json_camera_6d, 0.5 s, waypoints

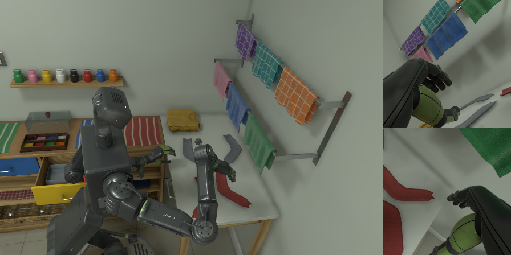R 122 234 1280, -10 79 60, 93 -14 33, 96, tips 15 -12 123, 21 106 124, 4 106 125, -13 107 122, -28 104 102. L -115 172 1595, 81 21 55, -48 77 42, 40, tips 15 -19 124, 21 -74 126, 4 -74 125, -12 -75 122, -28 -77 109. Base. Camera 1383, 10 -79 -60
{"right": {"position": [0.122, 0.234, 1.280], "rotation": [-0.344, -0.596, 0.725, 0.934, -0.137, 0.330], "gripper": 0.096, "thumb": [0.015, -0.012, 0.123], "index": [0.021, 0.106, 0.124], "middle": [0.004, 0.106, 0.125], "ring": [-0.013, 0.107, 0.122], "little": [-0.028, 0.104, 0.102]}, "left": {"position": [-0.115, 0.172, 1.595], "rotation": [0.338, 0.605, -0.721, -0.485, 0.768, 0.418], "gripper": 0.040, "thumb": [0.015, -0.019, 0.124], "index": [0.021, -0.074, 0.126], "middle": [0.004, -0.074, 0.125], "ring": [-0.012, -0.075, 0.122], "little": [-0.028, -0.077, 0.109]}, "base": [0.000, 0.000, 0.000]}

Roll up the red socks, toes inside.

{"right": {"position": [0.122, 0.234, 1.280], "rotation": [-0.344, -0.595, 0.726, 0.934, -0.137, 0.331], "gripper": 0.096, "thumb": [0.015, -0.012, 0.123], "index": [0.021, 0.106, 0.124], "middle": [0.004, 0.106, 0.125], "ring": [-0.013, 0.107, 0.122], "little": [-0.028, 0.104, 0.102]}, "left": {"position": [-0.115, 0.172, 1.595], "rotation": [0.338, 0.606, -0.721, -0.484, 0.768, 0.419], "gripper": 0.040, "thumb": [0.015, -0.019, 0.124], "index": [0.021, -0.074, 0.126], "middle": [0.004, -0.074, 0.126], "ring": [-0.012, -0.074, 0.122], "little": [-0.027, -0.076, 0.109]}, "base": [0.013, 0.012, -0.107]}
